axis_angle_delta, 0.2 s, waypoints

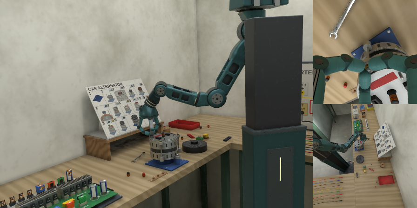R 194 480 130, -1 0 -100, -44 -90 0, 9, tips 0 -9 136, 13 8 137, -12 7 135. Base. Camera -1273 674 552, 97 -16 -18, -17 -98 -6

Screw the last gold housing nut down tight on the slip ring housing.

position: 0.0 -0.1 -0.4; rotation: -0.75 -0.47 -0.47 0.5; gripper: 0.7; thumb: 0.0 0.3 0.0; index: -0.1 -0.1 -0.1; middle: -0.1 0.1 0.1
base: 0.0 0.0 0.0
